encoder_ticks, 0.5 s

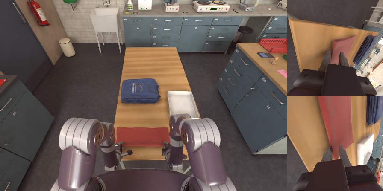R joints -6 66 61 79 0 -71 -85, 380 -154 831, 70 7 -71, 71 -1 70, 28. L joints -6 55 86 56 0 -62 97, 380 158 829, 71 -7 -70, 70 5 71, 28. Torso joints 885. Base. Head 0 48. Camera 21 0 1759, 67 0 -74, 0 -100 0
1975,2798,2747,2941,2052,1244,1078,28,1984,2670,3023,2686,2050,1342,3148,28,885,0,0,2048,2048,2594

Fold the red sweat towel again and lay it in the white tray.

1968,2773,2779,2977,2057,1201,1082,31,1969,2650,3024,2758,2062,1291,3154,31,891,0,0,2048,2049,2594
